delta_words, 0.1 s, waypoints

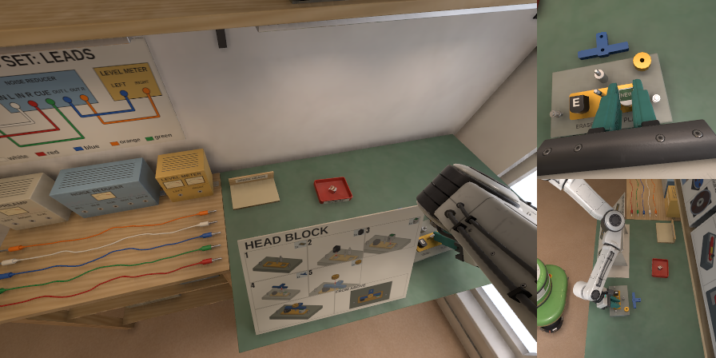R 535 636 255, -20 72 67, 96 0 29, 19. Base. Camera 680, 0 80 60, 100 0 0

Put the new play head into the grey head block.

R right 1 tipaway 0 open 12 B500500500
